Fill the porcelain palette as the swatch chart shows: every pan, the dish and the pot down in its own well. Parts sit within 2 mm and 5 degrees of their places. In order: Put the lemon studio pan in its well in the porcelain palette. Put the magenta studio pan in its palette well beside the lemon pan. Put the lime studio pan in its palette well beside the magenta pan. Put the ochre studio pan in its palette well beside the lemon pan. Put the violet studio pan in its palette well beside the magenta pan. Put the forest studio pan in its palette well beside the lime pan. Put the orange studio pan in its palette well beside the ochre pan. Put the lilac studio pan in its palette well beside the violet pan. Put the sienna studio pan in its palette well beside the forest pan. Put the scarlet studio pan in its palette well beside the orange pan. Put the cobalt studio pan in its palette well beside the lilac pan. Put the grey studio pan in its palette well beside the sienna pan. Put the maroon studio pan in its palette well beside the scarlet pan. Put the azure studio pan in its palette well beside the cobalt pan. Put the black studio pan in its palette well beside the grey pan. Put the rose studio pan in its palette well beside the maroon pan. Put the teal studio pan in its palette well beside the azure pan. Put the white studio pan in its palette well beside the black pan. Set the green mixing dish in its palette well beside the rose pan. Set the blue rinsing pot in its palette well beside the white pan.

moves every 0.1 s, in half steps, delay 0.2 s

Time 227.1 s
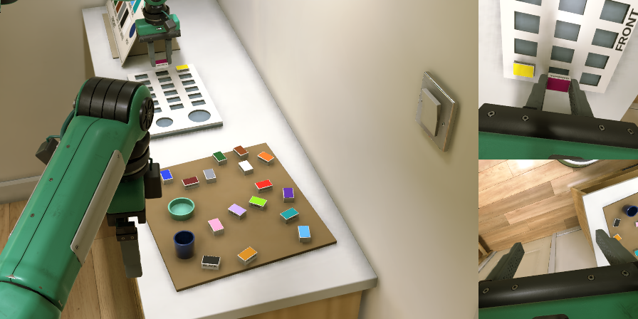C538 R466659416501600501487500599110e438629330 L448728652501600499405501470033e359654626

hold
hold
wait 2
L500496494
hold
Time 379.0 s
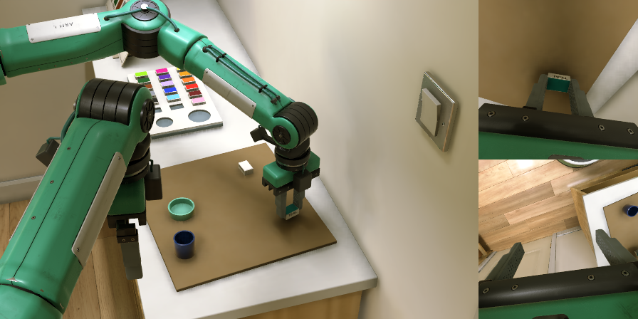C538 R466659415501600501487499599110e438629330 L526731508500600500582500557033e452652560

L437470597500508500500e448474597
L428484613499510501500e435480606
L422494619499510501500
L422496616499510501500
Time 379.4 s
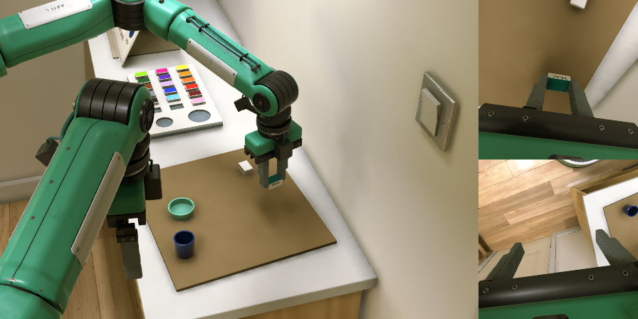C538 R466659415501600501487499599110e438629330 L516722524501600500585499553033e445644575

L422498616501510501500e416496591
L424498615501512501500e413498583
L422500616501512501500e410506577
L422500616500510500500e404506572
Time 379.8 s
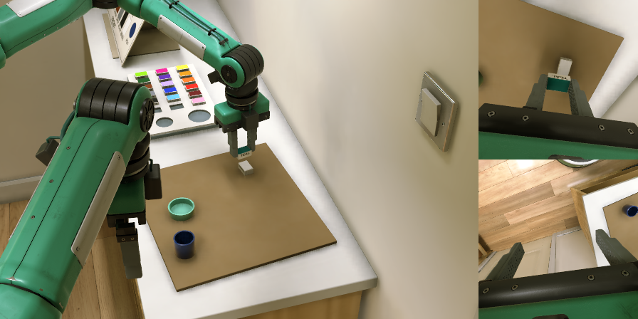C538 R466659415501600501487499599110e438629330 L499722551501600500589499545033e423642602

L422500616500510500500e399508565
L424498615501510501500e399510556
L424498615501510501500e401514548
L425500613501510501500e398520542
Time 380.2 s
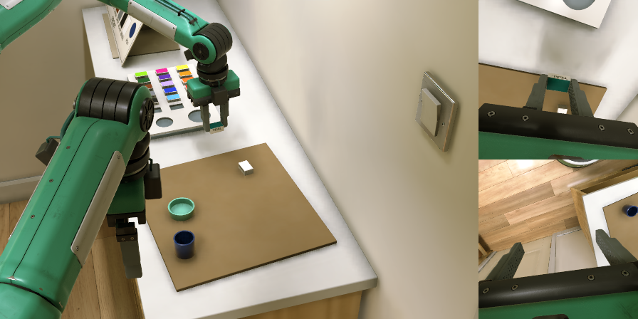C538 R466659416501600501487499599110e438629330 L485722573501600500592499539033e406643613

L425502613500510500500e404520533
L432506600499510501500
L441510587501508501500
L453518568501504501500
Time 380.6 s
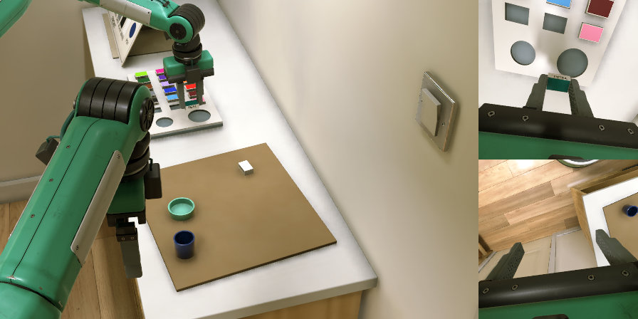C538 R466659416501600501487499599110e438629330 L470722597501600500595499532033e384647623

L465524549
L481524526
L492522509
L497512500
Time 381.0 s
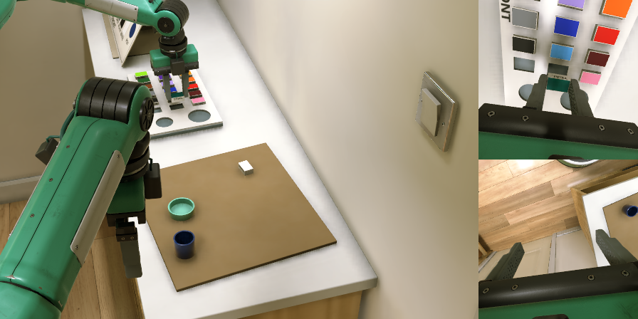C538 R466659416501600501487500599110e438629330 L461727610500600500595500530033e371651625

hold
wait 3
L500498497
L500496494
hold
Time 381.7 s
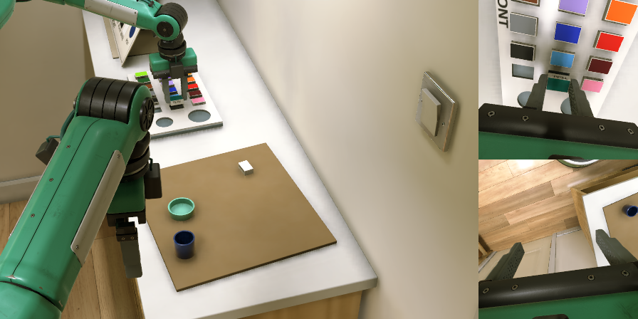C538 R466659416501600501487500599110e438629330 L461730611500600500595500530033e371651625

hold
hold
L500504500
L499510501
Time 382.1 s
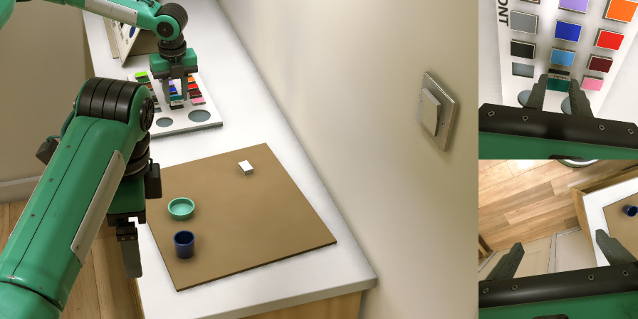C538 R466659416501600501487500599110e438629330 L461729610500600500595500530033e371651625

L497512500501502499500
L499510499
L497508497500500500500
L499506499
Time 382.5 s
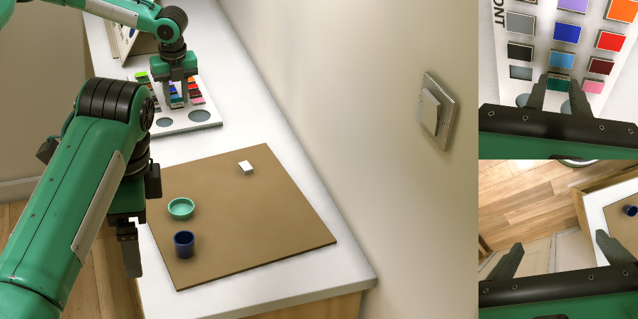C538 R466659416501600501487500599110e438629330 L461732610501600500596499529033e371652625

L499506499
L499506499
L499504499
hold
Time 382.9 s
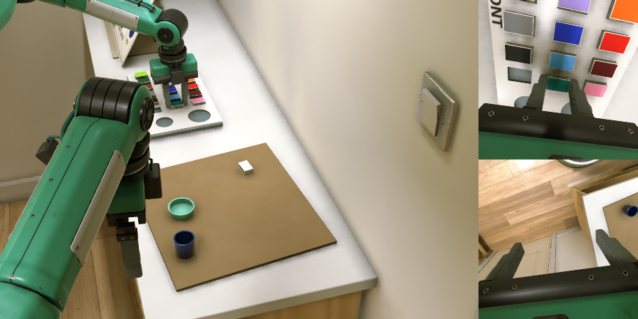C538 R466659416501600501487500599110e438629330 L461734610500600500596500529033e372652625

hold
L499500499500500500510
L499500499500500500509
hold
hold
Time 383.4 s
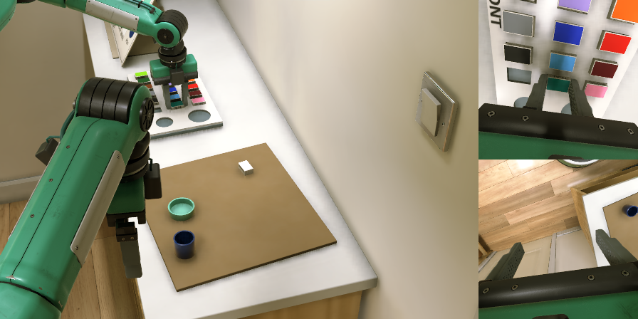C538 R466659416501600501487500599110e438629330 L461734610500600500596500529036e372652625

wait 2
L499482499
L500468494500502500500
L512456478500510500500
L527456457500522500500e537480493
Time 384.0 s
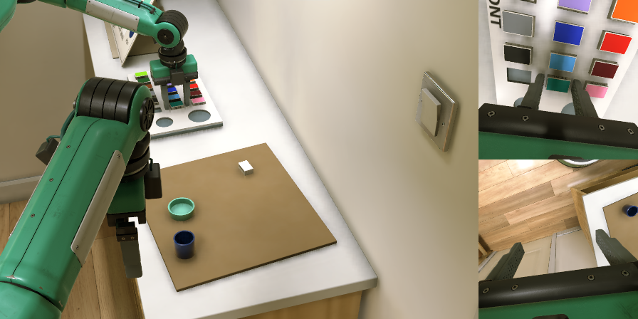C538 R466659416501600501487500599110e438629330 L461733610500600500596500529042e372652625

L550464429500544500500
L564476407500562500503
L571488394500572500500
L574494391501574499500e608482463
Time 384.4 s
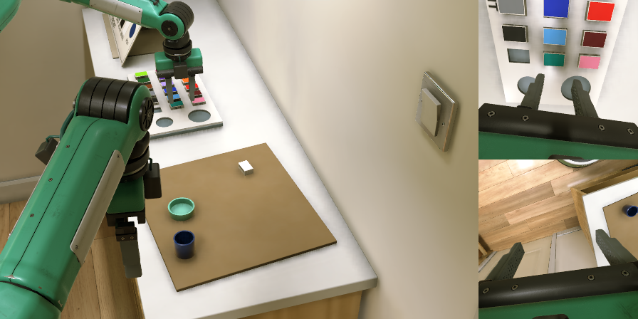C538 R465659416501600500487500599110e438629330 L466725602501600500599499513042e377649624

L572496392500574500500e610480455
L574496391500574500500
L574498391500574500500
L570500395499572499500
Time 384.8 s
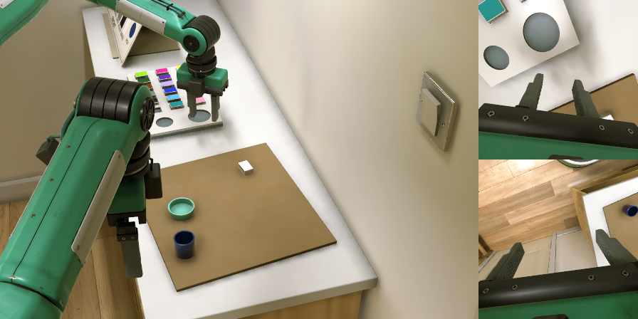C538 R466659416501600500487500599110e438629330 L482724580500600500592500461045e399645617

L562504407499564499500e585500440
L554508419500554497500
L544510435500538497500
L532516451500524500500
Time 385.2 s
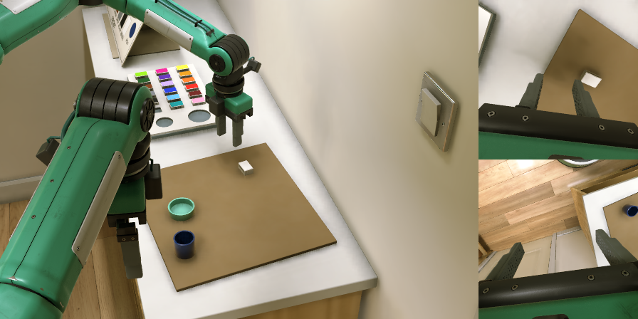C538 R466659416501600501487500599110e438629330 L496725558500600500561500420045e419645605

L517520472500512500500
L507520487
L499512499
hold
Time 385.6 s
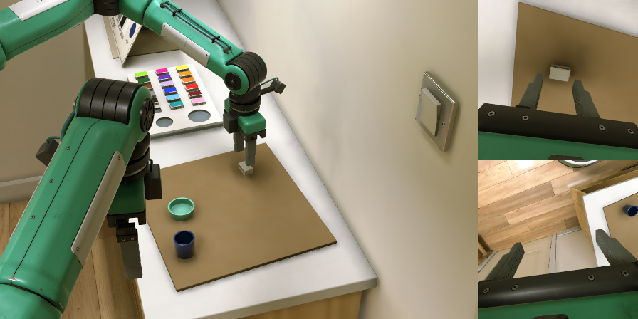C538 R466659415501600501487499599110e438629330 L504728547500600500543501410045e429647597

L499498501
hold
hold
hold
L497498503
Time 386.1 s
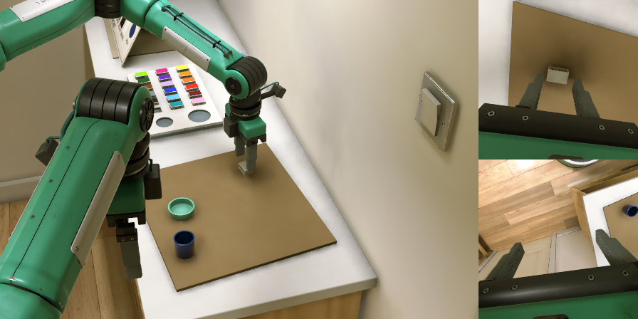C538 R466659415501600501487499599110e438629330 L504730547500600500543500410045e429648597

hold
hold
hold
L499508501
L500514503
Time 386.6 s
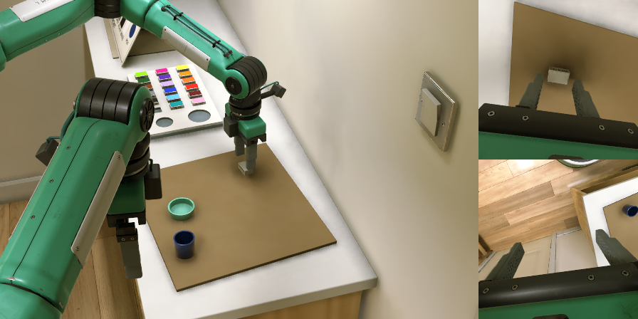C538 R466659415501600501487499599110e438629330 L504730547500600500543500410045e429648597

L501518501
L500518500
L499514499
L497508500e504500496
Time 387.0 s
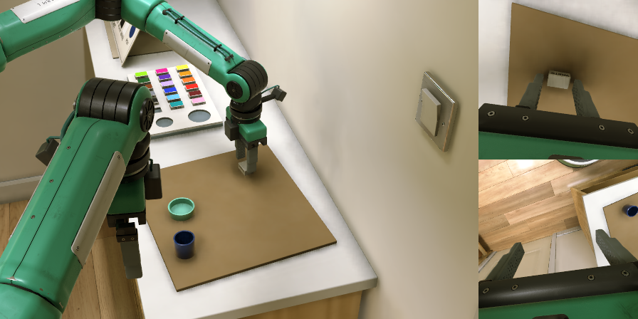C538 R466659416501600501487499599110e438629330 L504733548500600500543500410045e429649597

L499502499
hold
L497500500
L497500500500500500480
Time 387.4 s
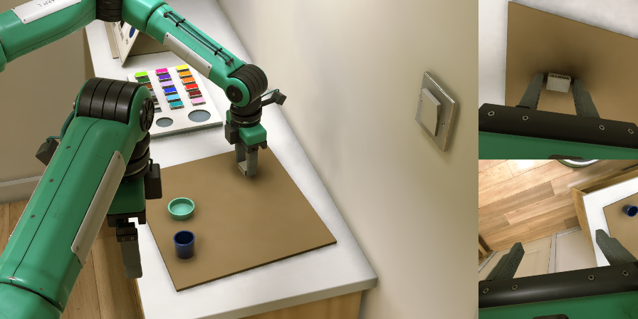C538 R466659416501600501487499599110e438629330 L504735548500600500543500410045e430649596

L497498500
hold
hold
hold
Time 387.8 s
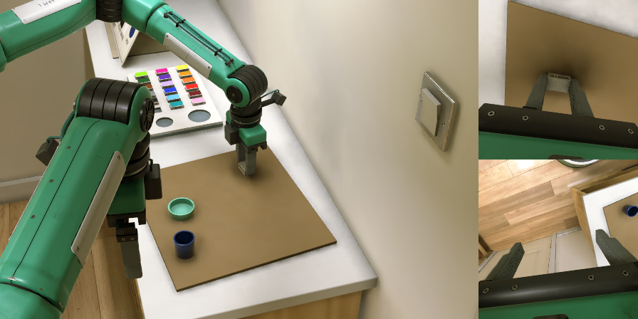C538 R466659415501600501487499599110e438629330 L504735548500600500543500410034e430650596

hold
L497486500
L496470502499498499500
L488452510499494499500
L475444524500488500500
L452452549500470500500e453474539
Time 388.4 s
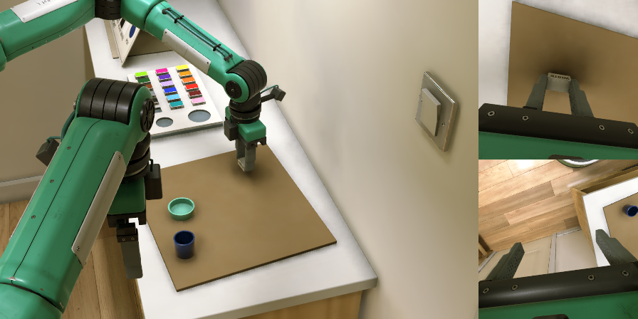C538 R466659415501600501487499599110e438629330 L504731548500600500544499410033e429648597

L430468569500450500500e431480554
L415482582500438500500e412488563
L410490588499434501500
L407494591499434501500
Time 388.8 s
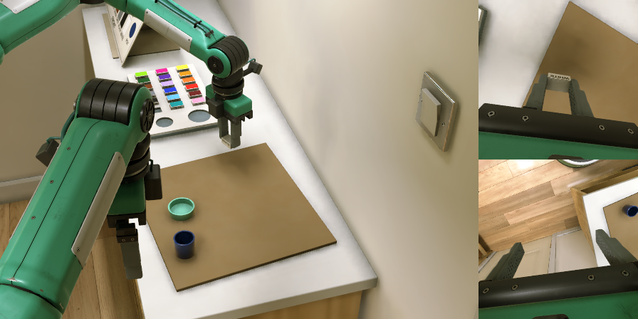C538 R466659415501600501487499599110e438629330 L493723559501600500566499425033e418643606

L407498591500434503500
L409500590501432501500
L410500588501432501500
L411500587501434501500e391520530
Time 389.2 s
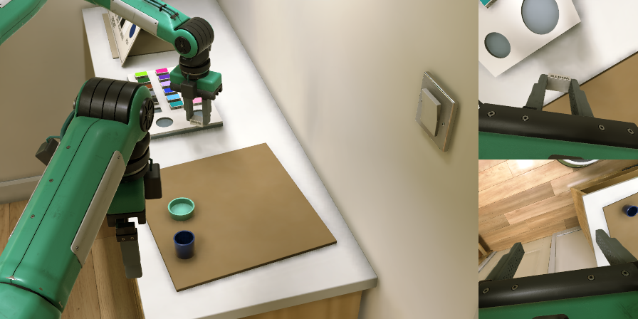C538 R466659416501600501487499599110e438629330 L474722578501600500593499464033e395645619

L415502582500438500500e393520521
L422508575500444500500
L433512563500454500500
L449518549501470501500
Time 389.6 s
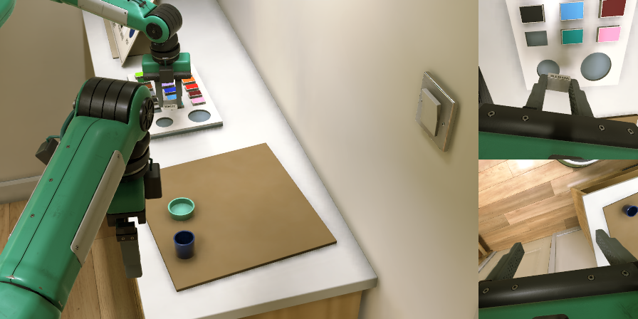C538 R465659416501600501487499599110e438629330 L456723596501600500599499511033e371649625

L463524534501486501500
L479526516
L493522505500498500500
L499512499
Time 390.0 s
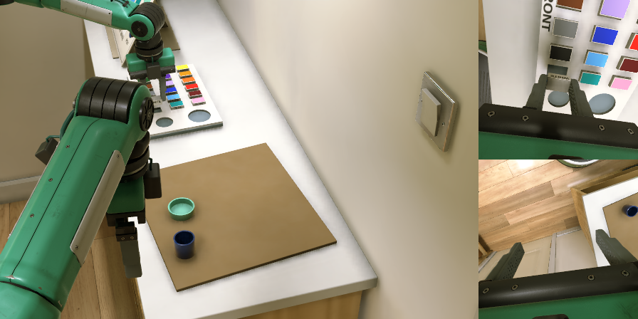C538 R466659416501600501487500599110e438629330 L447727606500600500596500529033e358654626

hold
hold
hold
hold
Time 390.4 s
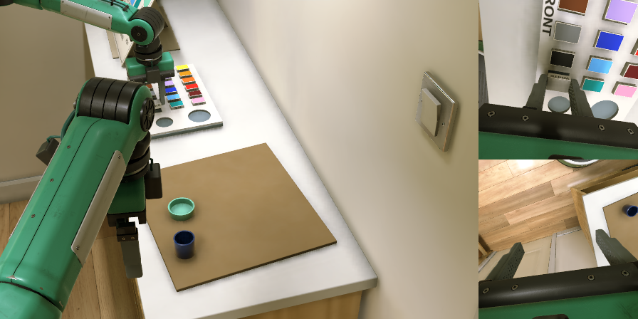C538 R466659416501600501487500599110e438629330 L447730606500600500596500530033e357655626

hold
L500496497
hold
L500498497
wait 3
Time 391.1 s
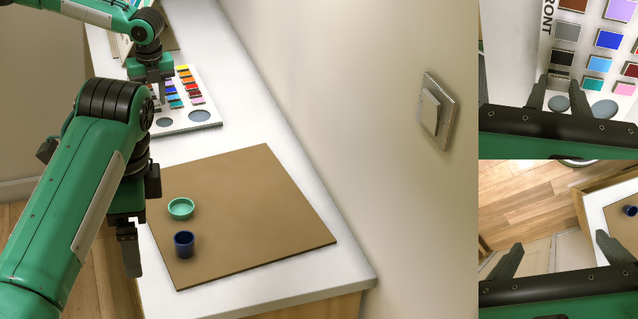C538 R466659416501600501487500599110e438629330 L447730606500600500596500529033e357655626

L497502500
L497508500
L497510500
L499508499
L499506499
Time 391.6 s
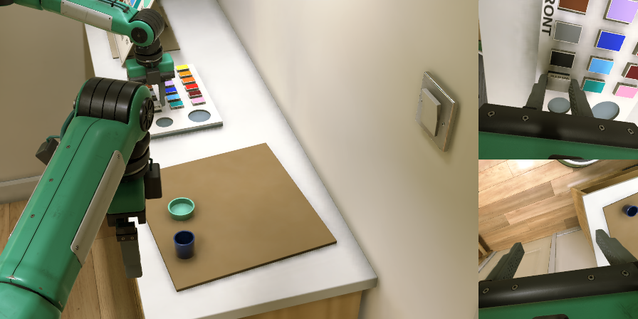C538 R466659416501600501487500599110e438629330 L447731606500600500596500529033e357655626

L499506499
L499506499
L499508499
hold
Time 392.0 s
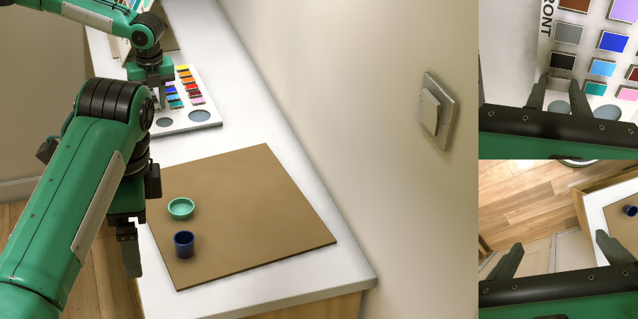C538 R466659416501600501487500599110e438629330 L447733606500600500596500530033e358655626

hold
hold
L499498499500500500510
L499498499500500500509
hold
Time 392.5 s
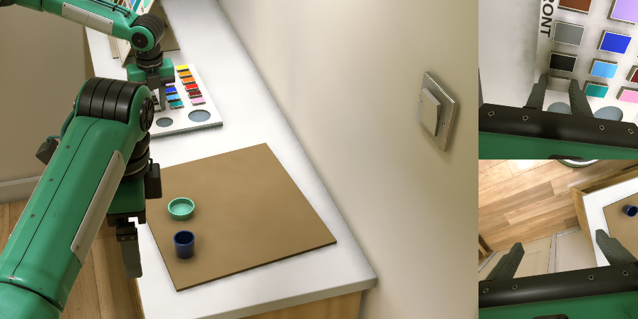C538 R466659416501600501487500599110e438629330 L447734606500600500596500529033e358655626

hold
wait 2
L499484499
L500468494
L505456472
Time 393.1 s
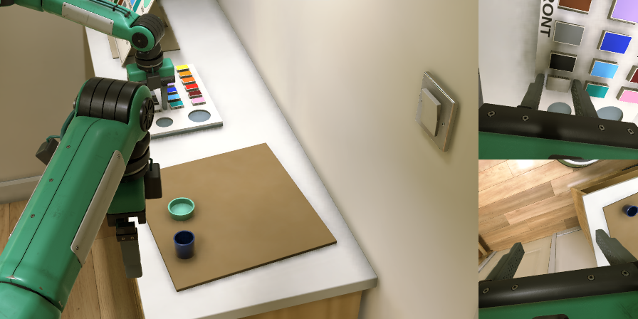C538 R466659416501600501487500599110e438629330 L447734606500600500596500529042e358655626

L512454443
L522464409e552476497
L529478383501500501525
L533488370
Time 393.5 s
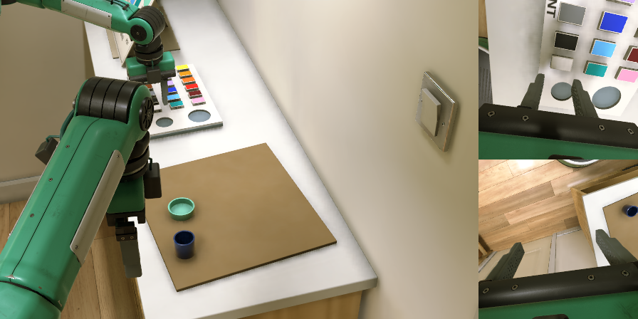C538 R465659416501600500487500599110e438629330 L449726598501600500596499530042e359654626

L533496364500500500500
L532498363e615472473
L530498364e616470466
L532496366e621474454
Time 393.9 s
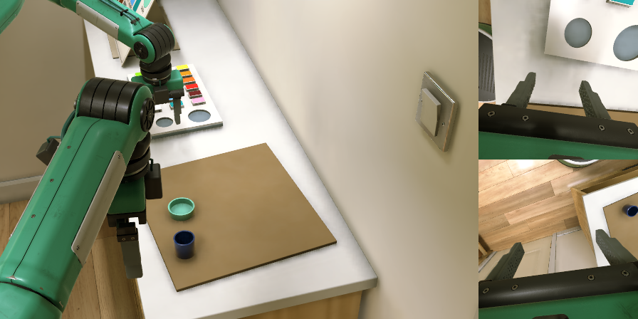C538 R466659416501600500487500599110e438629330 L455724571500600501595500530067e378648624

L533498364e622480444
L533498364499500499500e622482433
L530500370e613492431
L528500381e601496430
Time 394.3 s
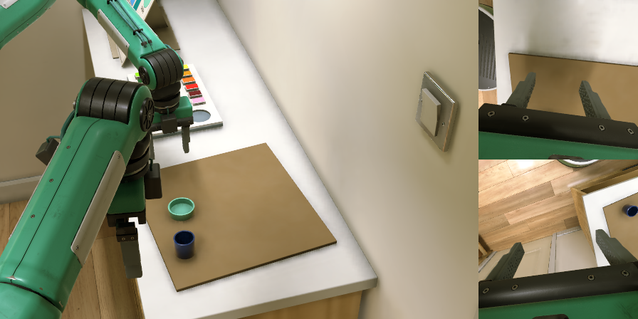C538 R466659416501600501487500599110e438629330 L462724543500600501595500530067e403643615

L523504396e586498430
L519510414e570502436
L514514434
L508518461
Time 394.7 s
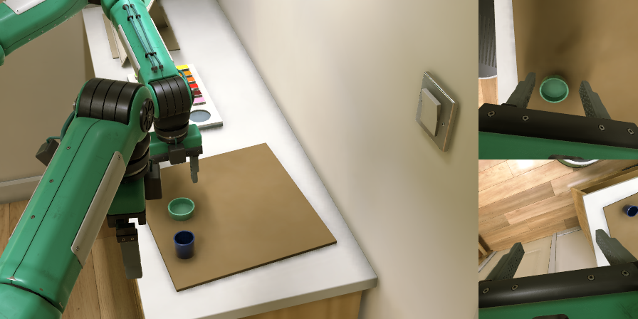C538 R466659415501600501487499599110e438629330 L467725519500600501595500530067e425641600

L502520486
L499514499
L499504501
hold
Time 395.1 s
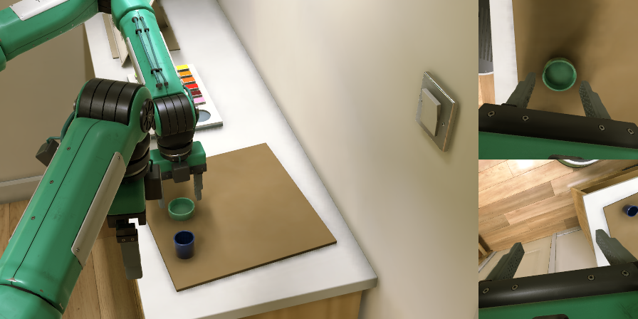C538 R466659415501600501487499599110e438629330 L469729512500600501595500530067e432643592

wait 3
L497500503
hold
L497498503
hold
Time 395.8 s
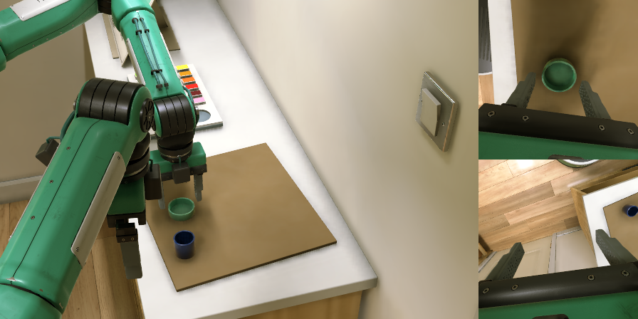C538 R466659415501600501487499599110e438629330 L469729512500600500595500530067e432643593

L499498501
L499500501
L500506500
L500514500
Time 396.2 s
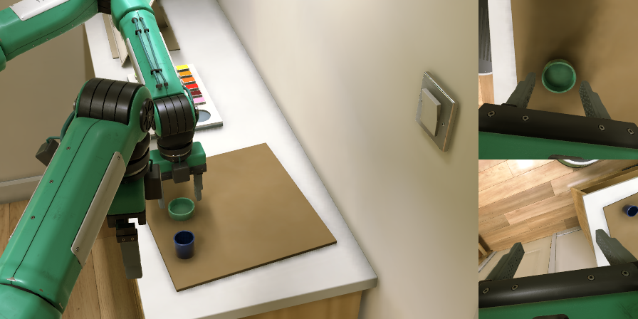C538 R466659415501600501487499599110e438629330 L469729513500600500595500530067e432643593

L500520500
L499522501
L497516500
L497510500
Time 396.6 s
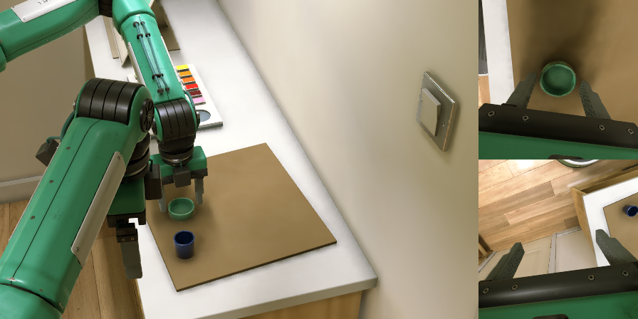C538 R466659415501600501487499599110e438629330 L470733513500600500595500530067e433645592

hold
hold
hold
L499498501499500499480
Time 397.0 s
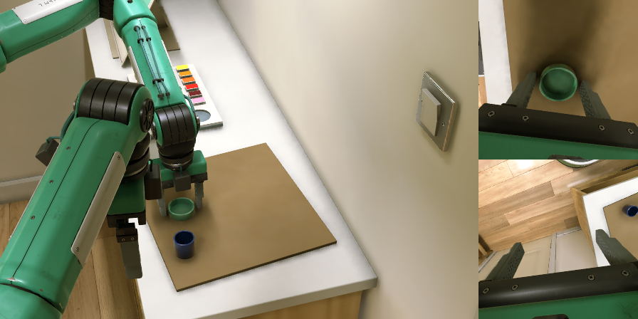C538 R466659415501600501487499599110e438629330 L469735513500600500595500530067e433647592

hold
hold
hold
hold
hold
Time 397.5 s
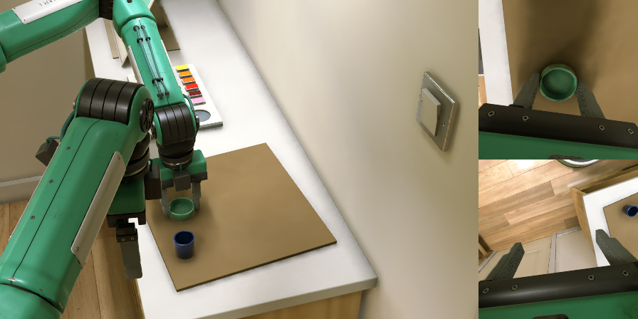C538 R466659415501600501487499599110e438629330 L470735513501600500595500530055e432647593

L499484499
L499468501
L499452518e485472510
L500444538
L503452573
L504468607
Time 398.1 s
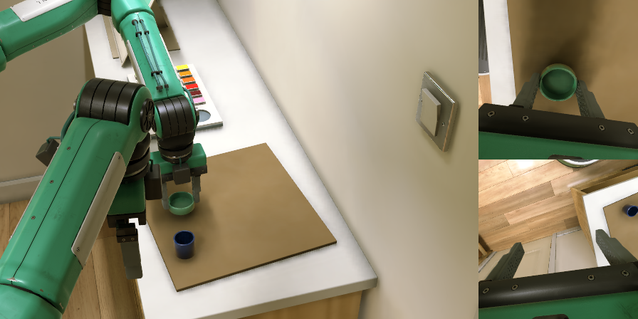C538 R466659415501600501487499599110e438629330 L470729514501600500595499530055e431644594

L506482626e420502565
L506492631e420502557
L506498631e424510550
L506498631e427516544
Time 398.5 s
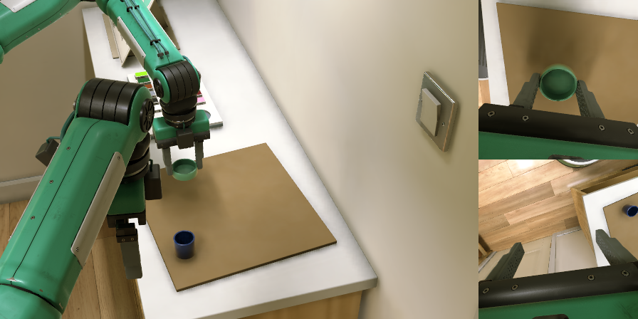C538 R466659416501600501487499599110e438629330 L471722537501600499595500530055e412641609

L505498633e429510538
L505500633501500501500
L506498629
L508500624
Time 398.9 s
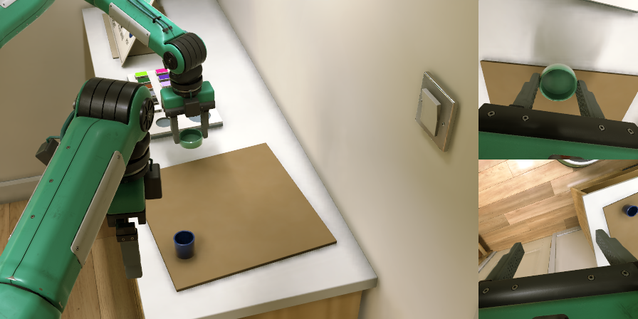C538 R466659416501600501487499599110e438629330 L473722562501600499595500530055e400643616

L504506613e467508513
L502512598
L503516573
L504522555
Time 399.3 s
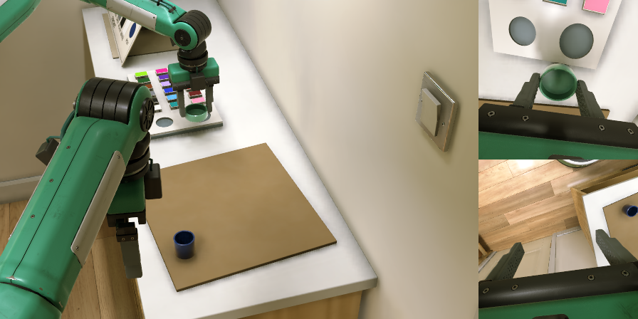C538 R466659416501600501487499599110e438629330 L475723588500600499596500530055e389646621

L501524528
L500522508
L499512499
hold
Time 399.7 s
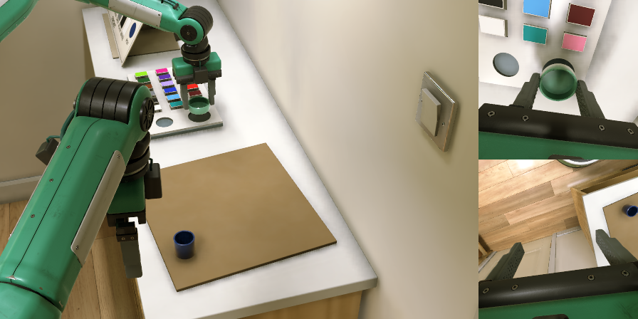C538 R466659416501600501487500599110e438629330 L476728600500600500596500530055e387649622

hold
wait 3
L498496496
hold
hold
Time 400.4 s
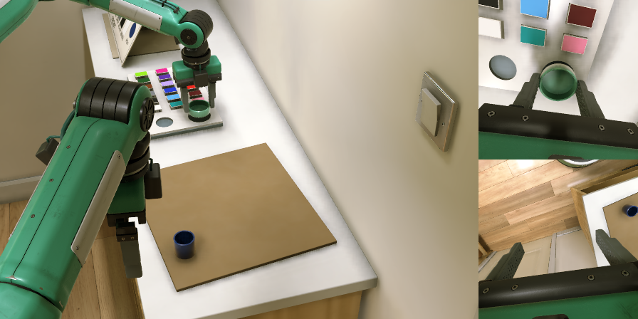C538 R466659416501600501487500599110e438629330 L476729600500600500596500530055e388649622

L499498499
hold
L499502499
L497508500
L497512500
L499510499
